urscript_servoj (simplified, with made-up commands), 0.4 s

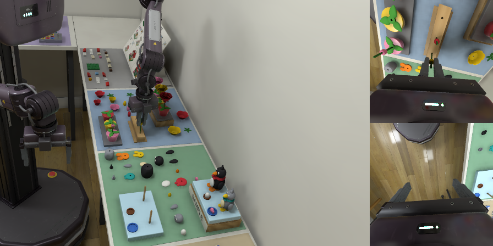R joints -10 2 -2 117 5 -107 43, 390 -224 174, 0 0 -100, 71 71 0, 110. L joints 78 43 -117 93 -55 -11 107, 434 220 90, 0 -1 -100, 54 84 -1, 11. Torso joints 877. Base. Camera 1048 -773 975, -32 74 -59, 85 49 16
right: servoj([-0.1780, 0.0267, -0.0293, 2.0482, 0.0791, -1.8700, 0.7432])
right: rq_move(0)
left: servoj([1.3588, 0.7457, -2.0418, 1.6276, -0.9535, -0.1865, 1.8635])
left: rq_move(229)
set_torso([0.877])
set_base([0.000, 0.000, 0.0000])

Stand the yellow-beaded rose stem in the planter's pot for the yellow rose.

right: servoj([-0.1802, 0.0266, -0.0293, 2.0476, 0.0792, -1.8668, 0.7431])
left: servoj([1.4464, 0.8130, -2.0407, 1.8129, -1.0333, -0.2100, 1.9658])
left: rq_move(234)
set_torso([0.878])
set_base([0.000, 0.000, -0.0001])
